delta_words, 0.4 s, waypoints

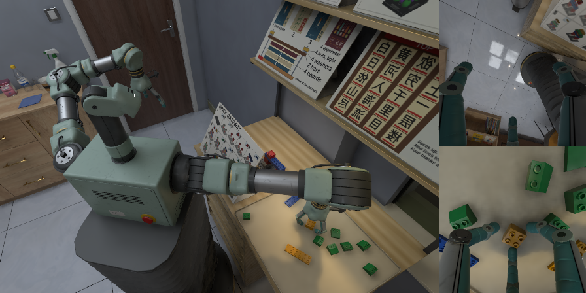R 302 922 467, 0 100 0, -58 0 -82, 54, tips 0 -34 146, 31 17 146, -30 17 147. L -392 608 938, 0 100 0, 98 0 -20, 142, tips 0 82 147, 71 -41 147, -71 -41 147. Base. Camera 944, -5 70 71, 100 8 0

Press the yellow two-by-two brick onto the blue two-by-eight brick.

R right 0 close 34t500519501i483490501m517490500 L right 0 tipaway 0 B500500500
